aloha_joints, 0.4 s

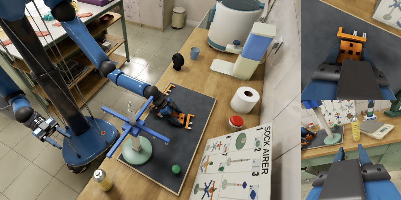R joints -4 -11 127 20 -43 -19, 554 -128 1153, 92 30 -26, 32 -95 0, 45. L joints 10 39 59 -19 -56 27, 780 401 1056, 60 38 -71, 53 -85 0, 66. Torso joints 806. Base. Camera 1063 -72 1832, -48 44 -76, 68 73 0
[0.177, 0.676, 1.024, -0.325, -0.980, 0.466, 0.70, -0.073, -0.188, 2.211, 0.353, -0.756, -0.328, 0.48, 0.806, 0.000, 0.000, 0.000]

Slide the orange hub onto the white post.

[0.177, 0.680, 1.032, -0.323, -0.992, 0.462, 0.57, -0.073, -0.189, 2.211, 0.353, -0.756, -0.328, 0.48, 0.806, 0.000, 0.000, 0.000]
